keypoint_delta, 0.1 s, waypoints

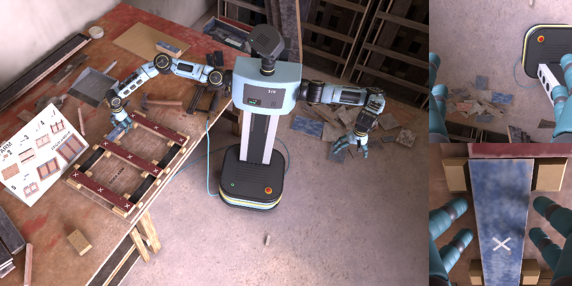R -520 1536 1236, -1 100 -1, 85 0 -52, 62, tips 18 -39 131, 19 39 131, -19 39 131, -19 -38 131. L 601 1339 928, 0 100 0, -98 0 19, 112, tips 19 66 131, 19 -66 131, -19 -66 131, -19 66 131. Base. Camera 2382, -1 81 59, 100 1 0

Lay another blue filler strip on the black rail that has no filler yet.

R499478498498500506506500501t500499500i500502500m500502500r500498500 L500500500499500499499500499 B500500500
